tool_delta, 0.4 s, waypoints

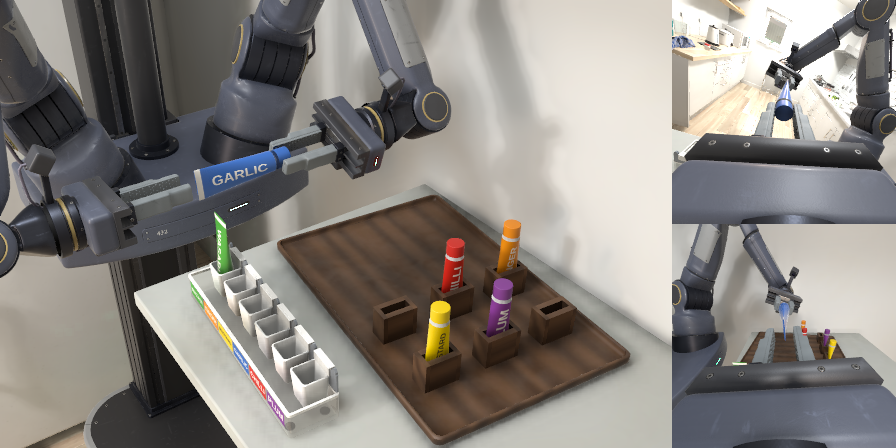R -201 486 814, 84 0 55, 55 -10 -83, 26. L -73 487 898, -83 0 -55, -53 -31 79, 25. Base. Camera 782, -1 55 83, 100 2 0

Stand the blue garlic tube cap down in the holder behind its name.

R497500548500502502500 L500500500500500500497 B500500500
